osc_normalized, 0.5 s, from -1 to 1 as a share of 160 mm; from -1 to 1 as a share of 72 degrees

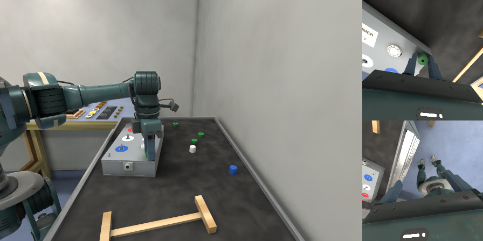R 284 52 1300, 0 0 -100, 0 -100 0, 110. L 374 387 1157, 0 1 -100, 92 -39 0, 29. Base. Camera 778 105 1457, -65 66 -37, 70 71 3

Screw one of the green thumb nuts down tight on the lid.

[0.000, 0.000, 0.000, 0.000, 0.000, 0.000, -1.00, -0.003, -0.002, 0.001, -0.002, -0.003, 0.826, 0.48, 0.000, 0.000, 0.000]
